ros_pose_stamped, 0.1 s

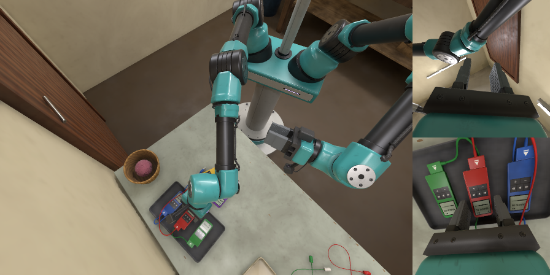R 885 -24 30, 34 -8 -94, -24 -97 0, 49. L 615 102 304, 1 -100 1, 86 1 50, 40. Camera 913 72 805, -37 -23 -90, -48 88 -3
right_pose: {position: {x: 0.8850, y: -0.0242, z: 0.0295}, orientation: {x: 0.977, y: -0.117, z: 0.175, w: 0.022}}
right_gripper: {position: 0.0486}
left_pose: {position: {x: 0.6145, y: 0.1022, z: 0.3044}, orientation: {x: 0.607, y: 0.353, z: -0.352, w: 0.618}}
left_gripper: {position: 0.0397}

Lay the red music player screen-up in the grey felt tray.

right_pose: {position: {x: 0.8749, y: -0.0301, z: 0.0665}, orientation: {x: 0.977, y: -0.117, z: 0.175, w: 0.022}}
right_gripper: {position: 0.0796}
left_pose: {position: {x: 0.6142, y: 0.1022, z: 0.3046}, orientation: {x: 0.607, y: 0.354, z: -0.352, w: 0.618}}
